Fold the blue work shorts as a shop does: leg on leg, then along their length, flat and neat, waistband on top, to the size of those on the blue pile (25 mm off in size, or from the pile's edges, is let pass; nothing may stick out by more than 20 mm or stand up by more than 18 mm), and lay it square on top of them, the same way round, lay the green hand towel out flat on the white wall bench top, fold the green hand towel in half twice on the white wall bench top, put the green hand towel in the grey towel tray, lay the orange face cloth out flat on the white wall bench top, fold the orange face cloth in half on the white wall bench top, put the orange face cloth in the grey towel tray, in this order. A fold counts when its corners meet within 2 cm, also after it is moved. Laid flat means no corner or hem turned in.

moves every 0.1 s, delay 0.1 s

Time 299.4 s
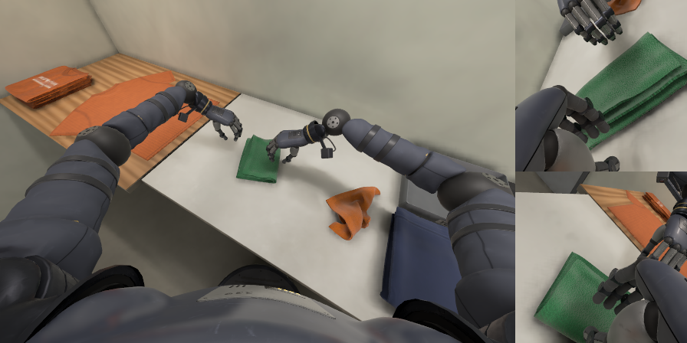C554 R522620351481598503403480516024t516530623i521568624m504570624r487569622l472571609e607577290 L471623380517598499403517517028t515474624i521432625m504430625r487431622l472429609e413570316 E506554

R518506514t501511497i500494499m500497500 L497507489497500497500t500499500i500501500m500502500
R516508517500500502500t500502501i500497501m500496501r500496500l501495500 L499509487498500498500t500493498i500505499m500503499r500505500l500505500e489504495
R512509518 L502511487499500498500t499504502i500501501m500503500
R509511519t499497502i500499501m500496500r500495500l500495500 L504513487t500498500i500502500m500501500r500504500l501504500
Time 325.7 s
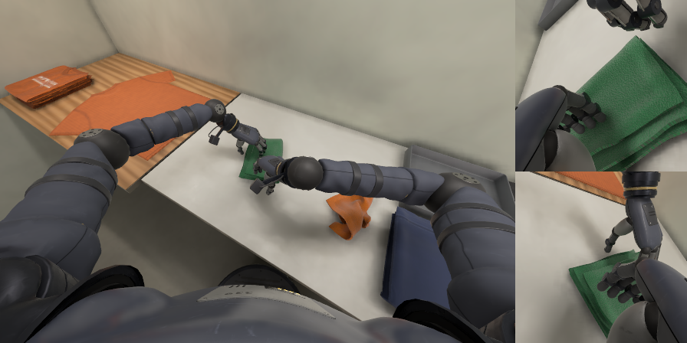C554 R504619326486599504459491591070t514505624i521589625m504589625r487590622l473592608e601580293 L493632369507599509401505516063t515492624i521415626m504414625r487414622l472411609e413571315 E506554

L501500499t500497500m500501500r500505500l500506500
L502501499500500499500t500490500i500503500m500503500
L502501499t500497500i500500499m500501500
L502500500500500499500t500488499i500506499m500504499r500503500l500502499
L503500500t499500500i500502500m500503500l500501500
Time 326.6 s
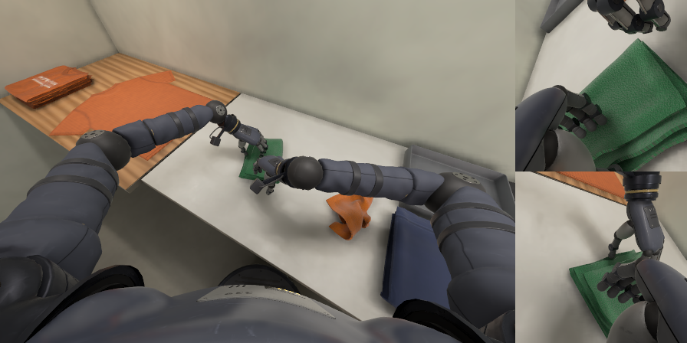C554 R504619326487599504458491591070t514505624i521589625m504589625r487590622l473592608e601580293 L495632368509599509402507516038t516475623i521424625m504421625r487422622l472421609e414572315 E506554

L503500500500500499500t502475491i499516497m500511499r500507500l500506500
L503500500t500491497i500509498m500509499r500509500l500508500
L502500499500500499500t500500501i500506499m500505500r500508500l500508500
L502500499t499505503i500503500m500501501r500504500l500504500
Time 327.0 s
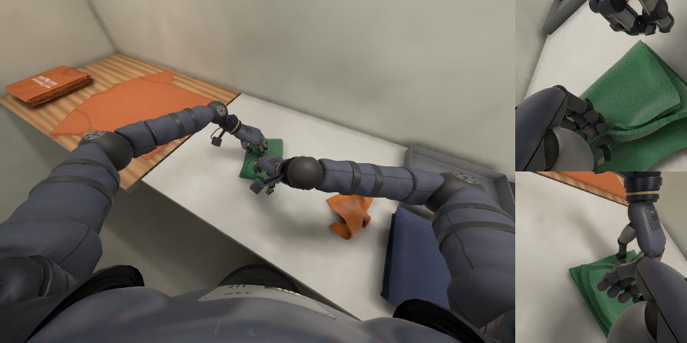C554 R504619326487599504458491591070t514505624i521589625m504589625r487590622l473592608e601580293 L496632368510599509402509516003t517453617i520436624m504433623r487430622l472428609e414572315 E506554

L502500500500500499500t498514506i501500501l500501500
L503500500499500498500t498520506i501497501m500499501r500499500l500499500
Lt499515504i501498501m500501501r500501500l500501500
L502501499500500498500t500502501m500499500r500505500l500505500
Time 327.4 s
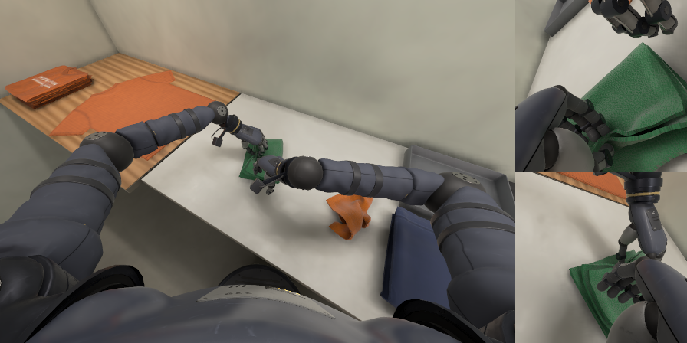C554 R504619326487599504458491591070t514505624i521589625m504589625r487590622l473592608e601580293 L497632368512599508402511516018t515467623i521435625m504433624r487432622l472431609e414573315 E506554

L502500499500500498500t500492499i500502500m500501500
Lt501485497i499505499m500502500
L501500500t501487497i499505499m500502500
Lt501494498r500501500
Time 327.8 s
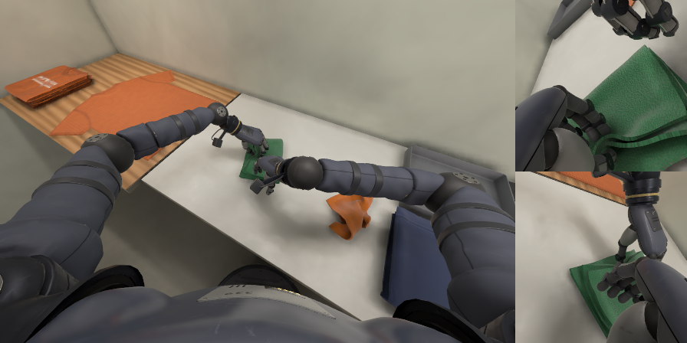C554 R504619326487599504458491591070t514505624i521589625m504589625r487590622l473592608e601580293 L498632368514599508402513516010t516461622i521437624m504435625r487437622l472435609e414574315 E506554

Lt500500501i500501500m500501500r500502500l501502500
Lt500503501i501500500
Lt500504501i500499500
Lt500504501r500502500l500502500
Lt500503501
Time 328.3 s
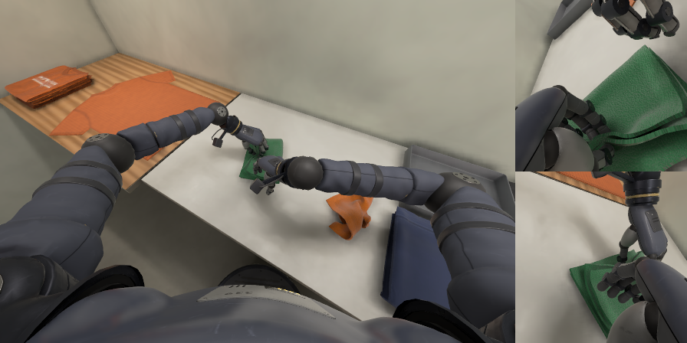C554 R504619326487599504458491591070t514505624i521589625m504589625r487590622l473592608e601580293 L498632368514599508402513516009t515462623i521438624m504436625r487439622l473437609e415574315 E506554

Lt500503501i500499501
hold
Lm500499501
hold
Li500499500
L500500500500500498500t500497500i500501500m500501500
L501500500500500496500t501492498i500504499m500503499
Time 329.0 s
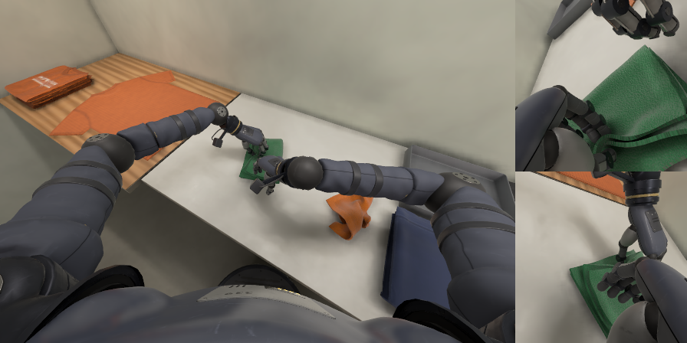C554 R504619326487599504458491591070t514505624i521589625m504589625r487590622l473592608e601580293 L498632368515598508402514516013t515465624i521437625m504435626r487441622l473439609e414574315 E506554

L501500500t502483494i500509497m500505498
L501500500499500498500t503473487i500515494m501508496r500501500l500501500
Lt503476488m501507497e500497501
L500500499500500500500t503475487i499514495m500507498
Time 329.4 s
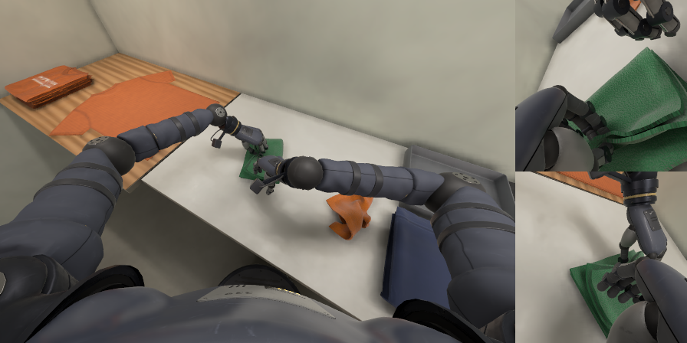C554 R504619326487599504458491591070t514505624i521589625m504589625r487590622l473592608e601580293 L499632368519598507403517516002t516457621i521441624m504439624r487442622l473440609e414575315 E506554

Lt503475487i499514495m500507498
Lt503474486i499515494
Li499516494m500508497r500501500l500501500
Lt503474486i499517494r500502500l500502500
hold
Lt504473485m501508497
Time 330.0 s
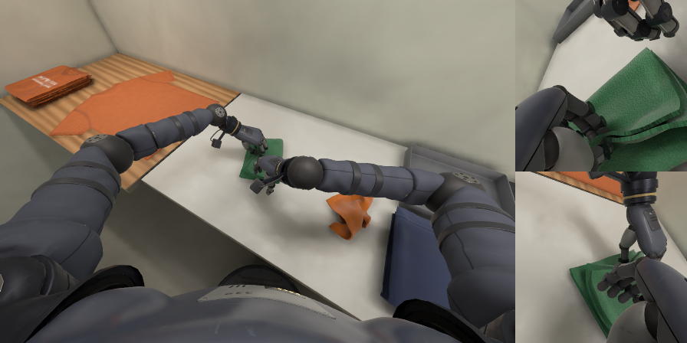C554 R504619326487599504458491591070t514505624i521589625m504589625r487590622l473592608e601580293 L498632368518598508403517516001t516456622i521441625m503440624r487444622l472442609e414574315 E506554

Li499517493l500501500
Lm501509497
hold
Lr500501500
Li498518493
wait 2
L502495500500500499500t504472485
L503490500l500501500
L503488499500500498500
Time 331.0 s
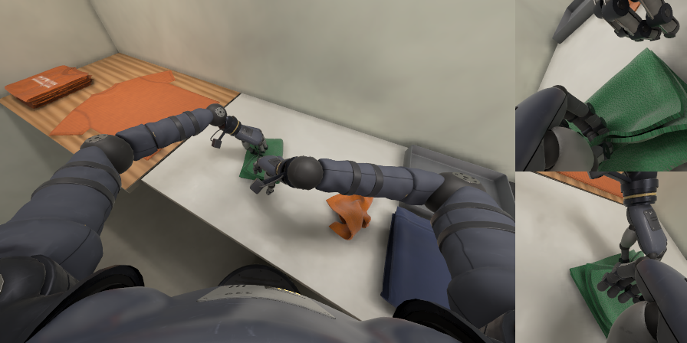C554 R504619326487599504458491591070t514505624i521589625m504589625r487590622l473592608e601580293 L499631368519598508403518516000t515456622i520441625m504440625r487445622l472442609e414573315 E506554

L503488499m501509496r500501500
L502487499499500498500t504472484
L502487499499500498500
L502487500500500498500
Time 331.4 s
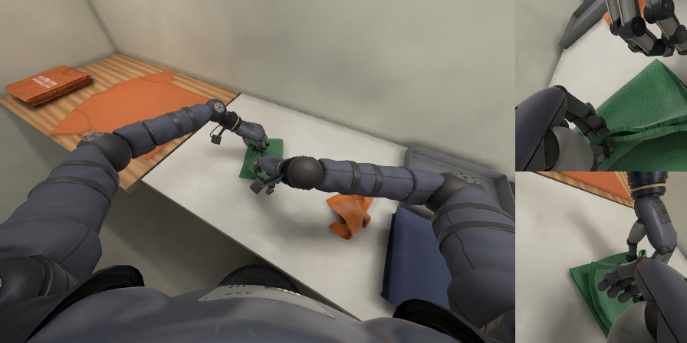C554 R504619326487599504458491591070t514505624i521589625m504589625r487590622l473592608e601580293 L500625367522597507403520516000t516456622i520441625m504440625r487445622l472443609e413572315 E506554

L502487500500500498500
L500488500499500497500
L498491500499500495500
L493497501499500493500
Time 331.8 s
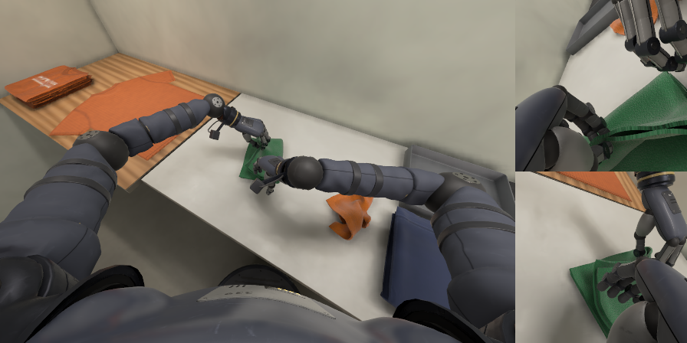C554 R504619326487599504458491591070t514505624i521589625m504589625r487590622l473592608e601580293 L501620367526596506404524516000t516456622i520441625m504440625r487445622l472443609e411572314 E506554

L489502502499500493500
L488506502499500493500
L489508502499500493500i500519492
L490510502499500494500
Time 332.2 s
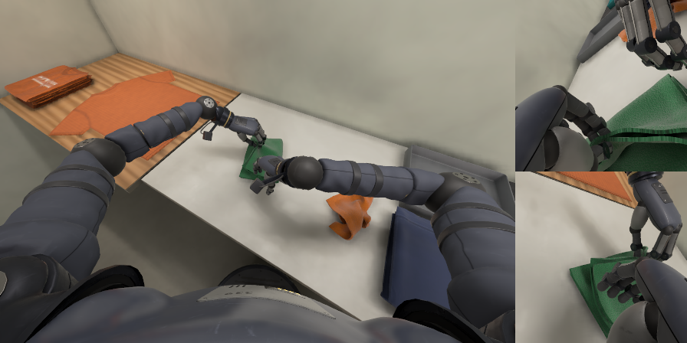C554 R504619326487599504458491591070t514505624i521589625m504589625r487590622l473592608e602580293 L497621368536593505407535515000t516456622i520441625m505440625r487445622l472443609e409577311 E506554

L491510501499500495500
L492511500499500495500
L493510500499500496500
L496508500e500503498
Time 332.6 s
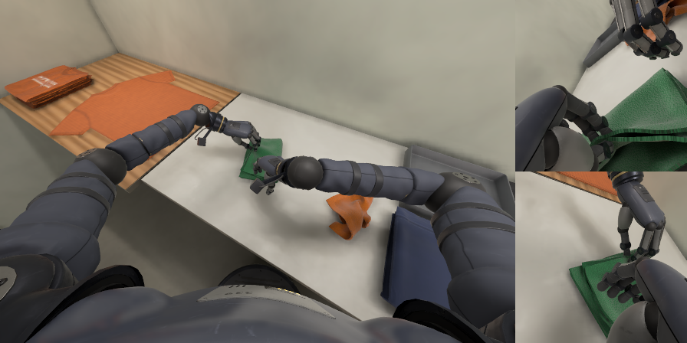C554 R504619326487599504458491591070t514505624i521589625m504589625r487590622l473592608e601580293 L493626368543590504410542515000t517456622i522441625m505440625r487445622l472443609e408582309 E506554

L499502500500500499500e500499500
L500500500
hold
hold
